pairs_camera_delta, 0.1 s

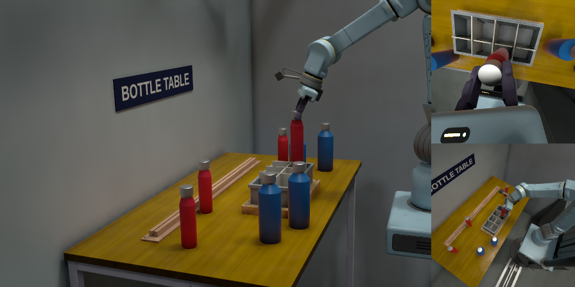R 242 -90 1548, -38 90 22, 5 -22 97, 31. Base. Camera 515, -4 -98 -22

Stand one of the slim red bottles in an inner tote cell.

position x=+0 y=+7 z=+2 rotation rx=+0.0 ry=+0.0 rz=+0.0 grip=-31 | base forward=+0 left=+0 turn_left=+0.0
